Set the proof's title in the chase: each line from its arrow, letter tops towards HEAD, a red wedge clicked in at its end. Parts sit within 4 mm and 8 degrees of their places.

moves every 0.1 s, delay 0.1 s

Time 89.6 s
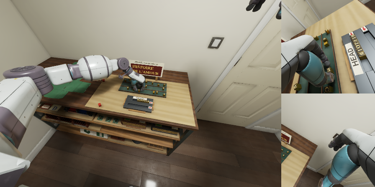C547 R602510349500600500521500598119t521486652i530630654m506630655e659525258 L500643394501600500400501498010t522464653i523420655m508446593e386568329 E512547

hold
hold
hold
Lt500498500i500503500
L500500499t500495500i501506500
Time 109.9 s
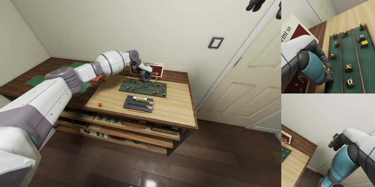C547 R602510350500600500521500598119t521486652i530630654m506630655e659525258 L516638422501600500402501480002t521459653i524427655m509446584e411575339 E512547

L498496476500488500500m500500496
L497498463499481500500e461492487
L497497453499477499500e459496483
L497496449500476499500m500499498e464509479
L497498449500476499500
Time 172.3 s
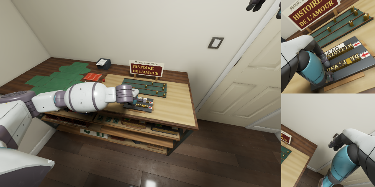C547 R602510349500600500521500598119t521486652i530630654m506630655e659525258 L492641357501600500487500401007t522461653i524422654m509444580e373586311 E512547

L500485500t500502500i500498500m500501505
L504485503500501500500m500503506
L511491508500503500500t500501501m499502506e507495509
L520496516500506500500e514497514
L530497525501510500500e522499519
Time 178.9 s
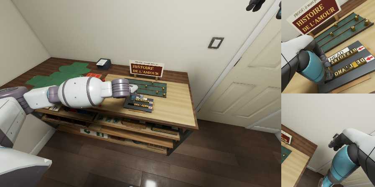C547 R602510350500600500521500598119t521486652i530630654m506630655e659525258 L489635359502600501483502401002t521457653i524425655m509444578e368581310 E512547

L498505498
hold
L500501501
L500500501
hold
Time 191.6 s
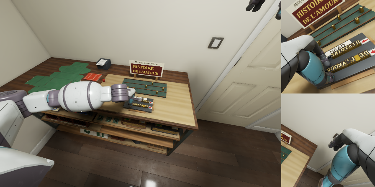C547 R602510350500600500521500598119t521486652i530630654m506630655e659525258 L486642359501600500488501401011t522464653i524420655m509445583e368583308 E512547

L500488500m500500503
L499485500m500500503
L492487499500503500500
L482493499500508500500m500500503
L466497498500514500500m500500503e463471471
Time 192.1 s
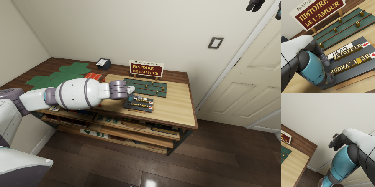C547 R602510350500600500521500598119t521486652i530630654m506630655e659525258 L484636359501600501484501401011t521464653i523420655m509446589e363578306 E512547

L453499497500519500500e453461458
L446499497500522499500m500500502
L445501496499522499500
L446502496499522499500
L447503498499523499500
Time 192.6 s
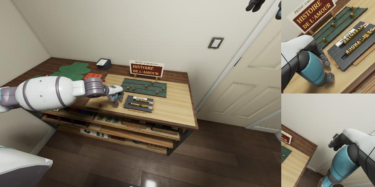C547 R602510350500600500521500598119t521486652i530630654m506630655e659525258 L459636358500600501450501414010t521464653i523420655m509446593e341558282 E512547

L450503498499521499500
L453503499500519499500
L456504498500518499500
L460505498499517499500
L465505499499514500500
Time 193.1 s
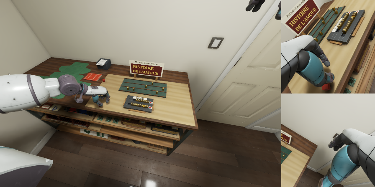C547 R602510350500600500521500598119t521486652i530630654m506630655e659525258 L433638357501600501421501438010t521464653i523420655m509446593e333546266 E512547

L474505500500510500500
L484504499500507500500
hold
hold
L500500500
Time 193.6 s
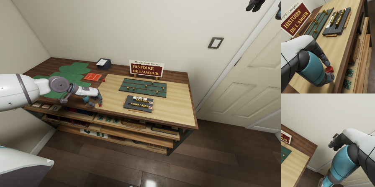C547 R602510350500600500521500598119t521486652i530630654m506630655e659525258 L423640356501600500414501450010t521464653i523420655m509446593e332544263 E512547

hold
L502501503
L506504509
L507508512
L505512508499500501500
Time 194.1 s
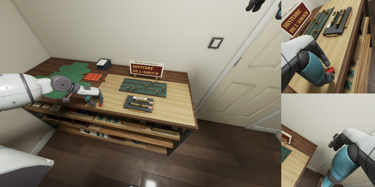C547 R602510350500600500521500598119t521486652i530630654m506630655e659525258 L425641359501600500414501450010t521464653i523420655m509446593e334547267 E512547

L501513503
L500510500
L500506499501500500500
hold
hold
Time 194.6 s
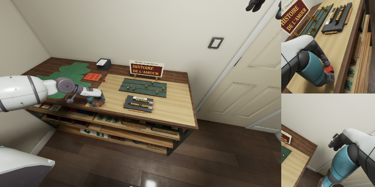C547 R602510350500600500521500598119t521486652i530630654m506630655e659525258 L426646360500600500414500450010t521464653i523420655m509446593e334549268 E512547

hold
Lt500498500i500503500
Lt500495500i501506500
Lt500495500i501507500
Lt500495500i501507500
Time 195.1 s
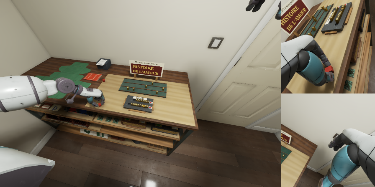C547 R602510350500600500521500598119t521486652i530630654m506630655e659525258 L425646360500600500414500450005t521461653i524425656m509446593e334549268 E512547

Lt500499500i500503500
Lt501496499i501506498m500500499
Lt501491497i502510496m500500496
Lt501487496i502512495
Li502511496m500500496
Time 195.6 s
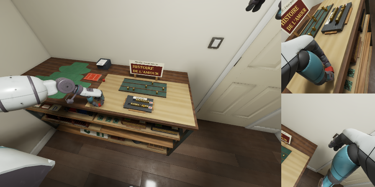C547 R602510350500600500521500598119t521486652i530630654m506630655e659525258 L425646360500600500414500450002t521460653i524427655m509446589e334549268 E512547

L500495500i501512497m500500496
L500489500t502488497i502512497m500500496
L500482500m500500496
L501477500
L508481501500497500500i502512496m500500496
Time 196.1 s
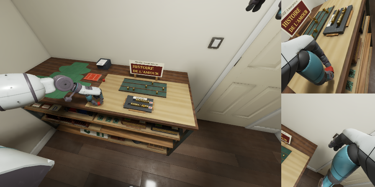C547 R602510350500600500521500598119t521486652i530630654m506630655e659525258 L426639360500600500414500450002t521459653i524427655m509446584e334547266 E512547

L516491500500492500500
L527498500499488500500m500500496
L536498501500484500500
L542498501500482500500m500499498
L544498500500480500500e511514526
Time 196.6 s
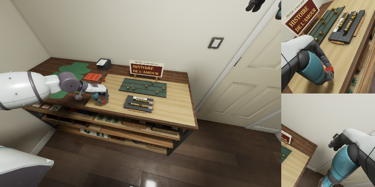C547 R602510350500600500521500598119t521486652i530630654m506630655e659525258 L441636360500600499428500430002t521459653i525427655m509445579e336551273 E512547

L545498500501480500500
L547497501501479500500
L548499501501478500500
L548500500501479500500
L545501500501480500500
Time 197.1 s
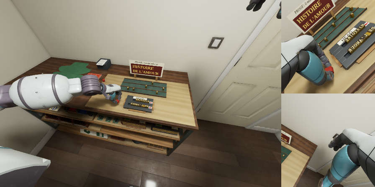C547 R602510349500600500521500598119t521486652i530630654m506630655e659525258 L466635360502600500460501408002t521459653i525427655m509445579e348564291 E512547

L540501500500482501500
L532502500500486501500
L523502500500490501500
L513503499500494500500e516509514
L505504499e507503506
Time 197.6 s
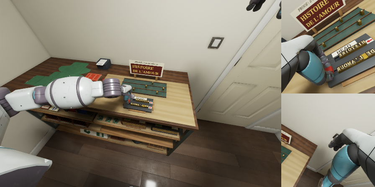C547 R602510349500600500521500598119t521486652i530630654m506630655e659525258 L481636360502600500483500401002t521459653i525427655m509445579e362576306 E512547

L501505500e502501501
L500503500
hold
L500501499500500501500
hold
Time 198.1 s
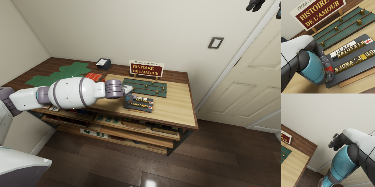C547 R602510349500600500521500598119t521486652i530630654m506630655e659525258 L481637360501600500484501401002t521459653i525427655m509445579e363577306 E512547

hold
L500501500500499500500t503488497m500499500
L499503501500497500500
L499505501500496500500
L500506501500495500500
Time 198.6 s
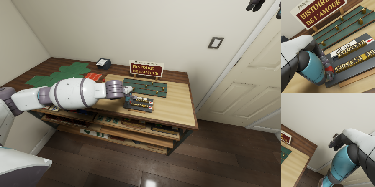C547 R602510349500600500521500598119t521486652i530630654m506630655e659525258 L481638360501600500487501401003t522459653i525427655m509444579e363578307 E512547

L500506500500496500500
L500505500
L500505500
L500506500
L500505500
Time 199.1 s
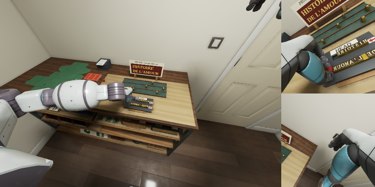C547 R602510349500600500521500598119t521486652i530630654m506630655e659525258 L481641360501600500491500400003t522459653i525427655m509444579e364580307 E512547

L500503500
L500502500
L500502500
hold
hold
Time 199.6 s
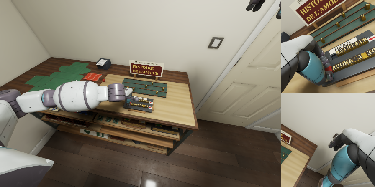C547 R602510349500600500521500598119t521486652i530630654m506630655e659525258 L481642360501600500491501400003t522459653i525427655m509444579e364580306 E512547

Lt502492498i501508498
Lt500498500i500502500
Lt500501500i500499500
hold
Lt500501500i500499500
Li500499500
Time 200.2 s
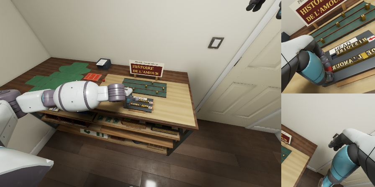C547 R602510349500600500521500598119t521486652i530630654m506630655e659525258 L481642360501600501491501400006t521461654i524426655m509444579e364580306 E512547

Lt500503500i499496500
Lt501505499i499492499m500502504
Lt500504499i498492499m500501504
Lt500501500i499493500m500501509
L500499500t500498500i500499500m500500506
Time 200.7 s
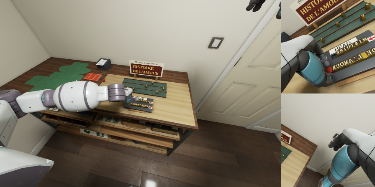C547 R602510349500600500521500598119t521486652i530630654m506630655e659525258 L481643360501600500491501400013t522466653i523419654m509445582e364580306 E512547

L500495500i500502500m500500503
L500491500m500500503
L500486500i500502500
L498485502500501500500
L491490508500504500500m499500503
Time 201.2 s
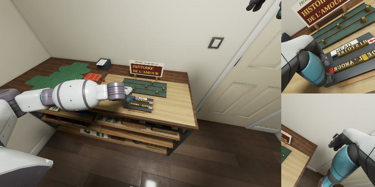C547 R602510349500600500521500598119t521486652i530630654m506630655e659525258 L481638360501600500490501400010t522464653i523420655m509446589e364578307 E512547

L482495517500509500500
L472498527500514500500m500500503e476476482
L464499535500518500500e474472479
L460500538500520499500m500500501e476474479
L460501538499520499500
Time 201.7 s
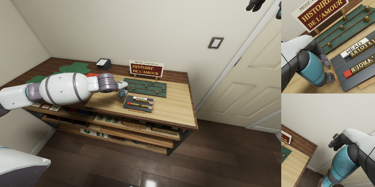C547 R602510350500600500521500598119t521486652i530630654m506630655e659525258 L468636374500600501467501406010t522464653i523420655m509446593e353567299 E512547

L461500538500520499500
L461499538500520499500
L461501537500519499500
L463501537500519499500
L464501536501519500500
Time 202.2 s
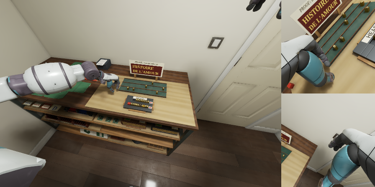C547 R602510349500600500521500598119t521486652i530630654m506630655e659525258 L447636393501600499435500424010t522464653i523420655m508446593e349561295 E512547

L464501536501519500500
L463503536500520500500
L463503537500520500500e518508521
L463503537500520500500e523509526
L464502537500520501500e528510530
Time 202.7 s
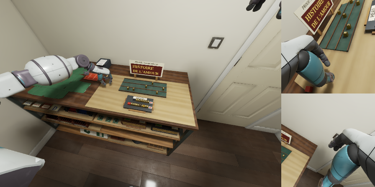C547 R602510350500600500521500598119t521486652i530630654m506630655e659525258 L428637413501600500412501452010t522464653i523420655m508446593e357565305 E512547

L468505532500518501500e530510531
L473503528500515501500e530506529
L480501521501511501500
L487502513501508502500
L493501506500504502500
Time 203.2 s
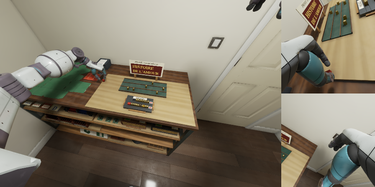C547 R602510349500600500521500598119t521486652i530630654m506630655e659525258 L413639427502600500402502478010t522464653i523420655m508446593e371569317 E512547

hold
hold
hold
L506505505
L511510509
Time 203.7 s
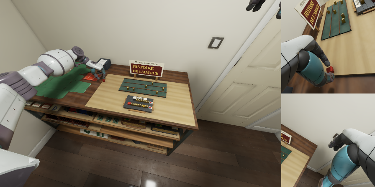C547 R602510349500600500521500598119t521486652i530630654m506630655e659525258 L412639428501600499402501480010t522464653i523420655m508446593e373569319 E512547

L509514507
L503514503
L500511500
L499507500
hold
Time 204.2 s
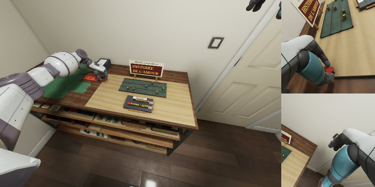C547 R602510349500600500521500598119t521486652i530630654m506630655e659525258 L415646431501600499402501480010t522464653i523420655m508446593e377572321 E512547

hold
hold
hold
Lt500499500i500501500
Lt499496500i500504500
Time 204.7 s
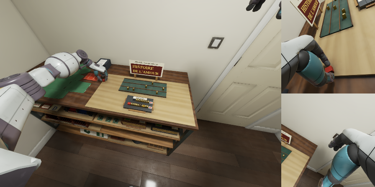C547 R602510349500600500521500598119t521486652i530630654m506630655e659525258 L415646431501600499402501480010t522464653i523420655m508446593e377572322 E512547

hold
Lt499496500i500504500
Lt500496500i500504500
Lt500496500i500504500
Lt501498499i501502499
Lt501494498i501506498m500500497
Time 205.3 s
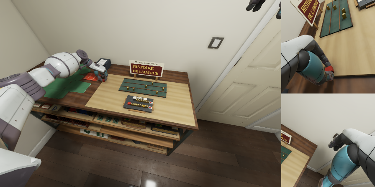C547 R602510349500600500521500598119t521486652i530630654m506630655e659525258 L415646431501600499402501480003t521459654i524425655m508446593e377572322 E512547

Lt502489496i502510496m500501496
hold
L500499500t501490497i502511497m500500496
L500494499m500500496
L500488499m500500496
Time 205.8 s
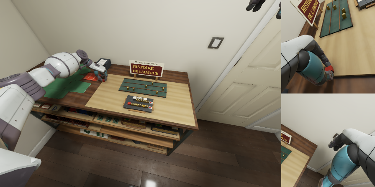C547 R602510349500600500521500598119t521486652i530630654m506630655e659525258 L415646431501600499402501480001t521458652i525426654m508446588e377572321 E512547

L499481500m500500496
L501478499
L508484494500496500500i501510497m500500496e486490491
L516494487500492500500
L526498477500487500500m500499497
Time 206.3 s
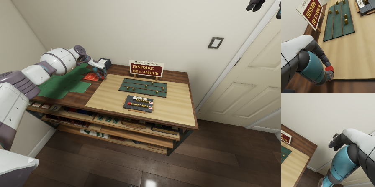C547 R602510350500600500521500598119t521486652i530630654m506630655e659525258 L417638429500600499403500477001t521458652i525426655m508446582e371567317 E512547

L536499469500483499500
L541498465500482499500
L541498465500481499500m500499499e476489477
L541499466500481499500e480487481
L541499466500481499500
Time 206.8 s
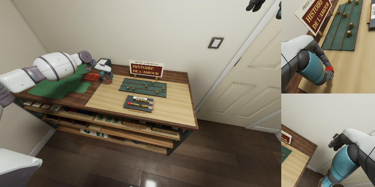C547 R602510350500600500521500598119t521486652i530630654m506630655e659525258 L437636413500600499415499447002t521458652i524426655m508445579e357563305 E512547

L542499466500481499500
L542498467501481499500
L541499467500481499500
L541500466500482499500
L542500467500482499500
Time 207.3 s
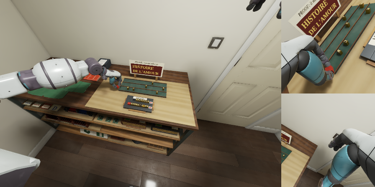C547 R602510349500600500521500598119t521486652i530630654m506630655e659525258 L459635395501600500439500421002t521458652i524426655m508444579e355563302 E512547

L542500467500481499500e513512512
L542499468500480500500
L541499468500481500500
L537500471500484500500
L531501476500486500500
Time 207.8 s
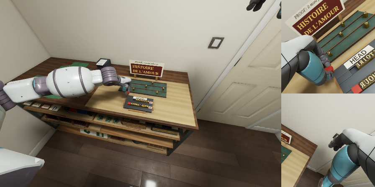C547 R602510349500600500521500598119t521486652i530630654m506630655e659525258 L481635376502600501470501405002t521458652i524426655m508444579e364572310 E512547

L522502483500490501500
L515503488499494501500e516507511
L507504494499497500500
L502504498
hold
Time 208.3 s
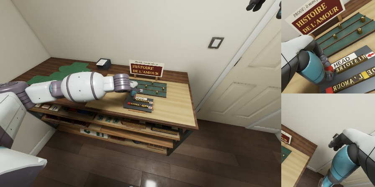C547 R602510350500600500521500598119t521486652i530630654m506630655e659525258 L490637370502600501483501401002t521458652i524426655m508444579e371577314 E512547

L500501501500500501500
L500500501
hold
hold
L500502500500498500500
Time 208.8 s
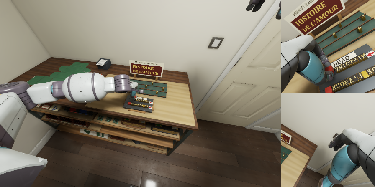C547 R602510350500600500521500598119t521486652i530630654m506630655e659525258 L490637370501600500483501401002t521458652i524426655m508444579e371577315 E512547

L500504500500497500500t502490498
L500506500500496500500
L500506501500496500500
L500506501
L500506500
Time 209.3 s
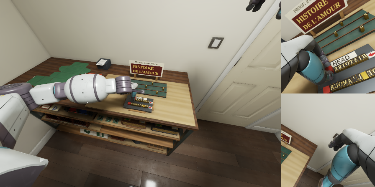C547 R602510350500600500521500598119t521486652i530630654m506630655e659525258 L490640370501600500489500401002t521458653i524426655m508444579e373579315 E512547

L500506499
L500505500
L500503500
L500502500
hold
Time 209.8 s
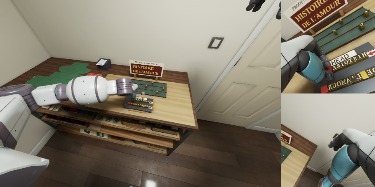C547 R602510350500600500521500598119t521486652i530630654m506630655e659525258 L490642370501600500489501401002t521458653i524426655m508444579e373580315 E512547

L500501500
hold
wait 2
Lt502494498i501506498
Lt500499500i500501500
Lt500501500i500499500
